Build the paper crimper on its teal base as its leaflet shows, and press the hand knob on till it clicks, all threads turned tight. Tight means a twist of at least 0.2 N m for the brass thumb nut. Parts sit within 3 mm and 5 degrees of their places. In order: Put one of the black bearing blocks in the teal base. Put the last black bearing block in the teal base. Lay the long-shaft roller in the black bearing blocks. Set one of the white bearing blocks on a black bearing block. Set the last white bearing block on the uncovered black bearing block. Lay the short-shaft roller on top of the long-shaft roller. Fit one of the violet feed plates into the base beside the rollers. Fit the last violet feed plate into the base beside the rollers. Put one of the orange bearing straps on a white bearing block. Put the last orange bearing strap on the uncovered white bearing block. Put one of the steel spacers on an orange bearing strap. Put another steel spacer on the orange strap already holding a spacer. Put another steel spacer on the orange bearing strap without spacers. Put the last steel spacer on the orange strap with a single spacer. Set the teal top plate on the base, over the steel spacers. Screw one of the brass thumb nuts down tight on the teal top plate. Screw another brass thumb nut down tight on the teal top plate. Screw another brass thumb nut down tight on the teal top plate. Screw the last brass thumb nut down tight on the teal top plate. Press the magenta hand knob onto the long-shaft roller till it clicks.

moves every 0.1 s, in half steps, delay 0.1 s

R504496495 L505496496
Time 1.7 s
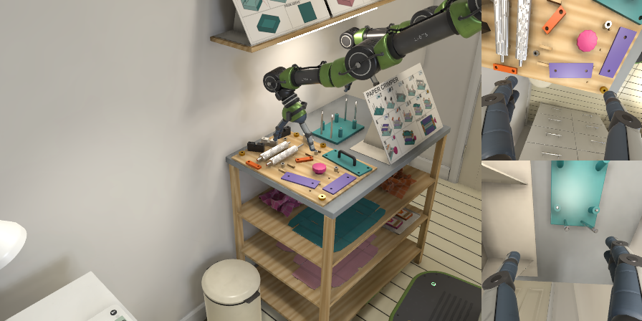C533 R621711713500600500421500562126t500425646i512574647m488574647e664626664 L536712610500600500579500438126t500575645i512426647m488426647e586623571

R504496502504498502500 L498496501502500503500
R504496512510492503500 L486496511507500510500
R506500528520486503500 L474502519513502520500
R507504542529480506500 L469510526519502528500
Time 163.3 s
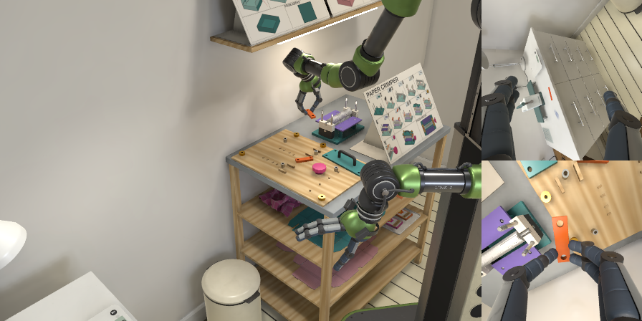C533 R560716685497600501406498467015t500486645i512518646m488518646e589648606 L537704460424565499565576501126t500575645i512426647m488426647e655651461

R562482517500452497500
R562486514500454497500
R556492511500458497500
R546502508500466497500
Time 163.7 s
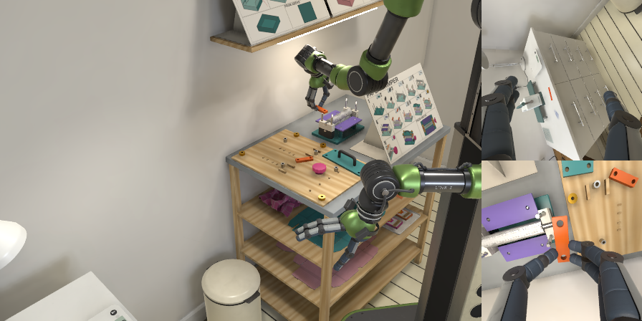C533 R570713688498600500418499443015t500486645i512518646m488518646e595651601 L537704460424565499565576501126t500575645i512426647m488426647e655651461

R532510506500476497500
R517512502
R508508499
hold
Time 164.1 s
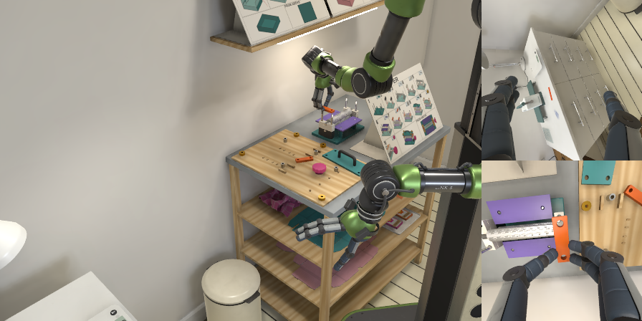C533 R575715689500600499426499432015t500486645i512518646m488518646e598652599 L538704460424564499564576501126t500575645i512426647m488426647e655651461

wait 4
R503498500
R506502500503502500500
R507506498
R505508497
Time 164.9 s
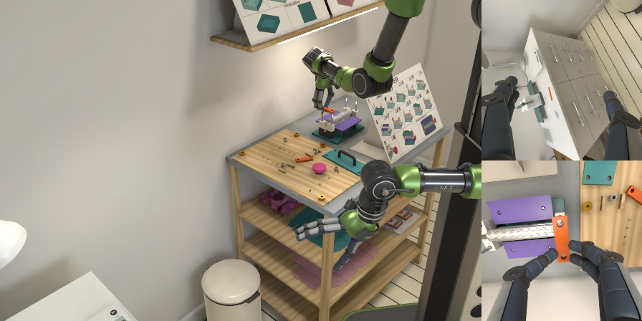C533 R576715689500600500426500432015t500486645i512518646m488518646e598652599 L537704460424564499564576501126t500575645i512426647m488426647e655651461

R503508497
R501508498
R501508498
hold
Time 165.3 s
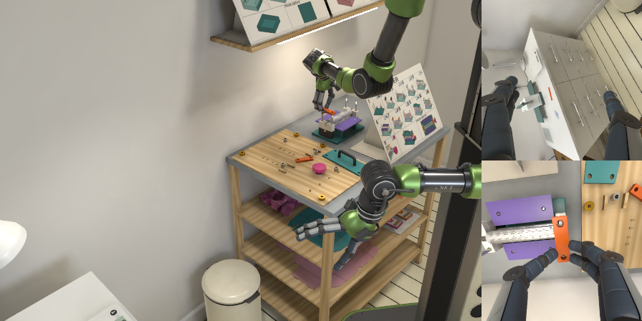C533 R576717689500600501426500433015t500486645i512518646m488518646e598652598 L538704460424564499564576501126t500575645i512426647m488426647e655651461

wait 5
R503498497
hold
hold
R503516497
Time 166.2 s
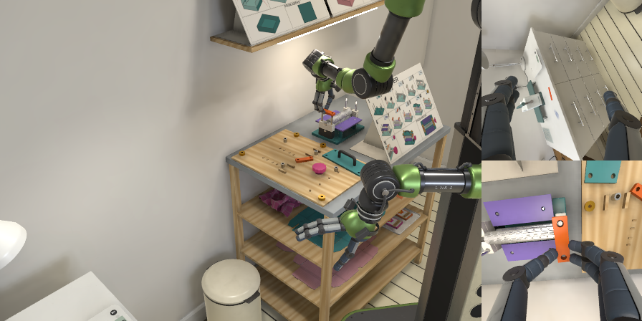C533 R576718689500600501426500433015t500486645i512518646m488518646e598652598 L537704460424564499564576501126t500575645i512426647m488426647e655651461

R501534496
R501546496
R501548496
R503540497t500509497i500490496
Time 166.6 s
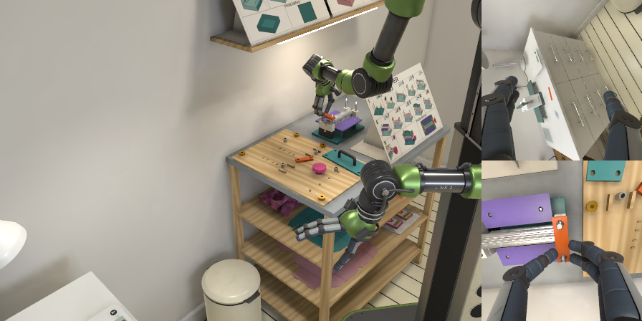C533 R576724689500600501426500433015t500486645i512518646m488518646e598652599 L537704460424565499565576501126t500575645i512426647m488426647e655651461

R503530497499500502500
R503516497
hold
hold
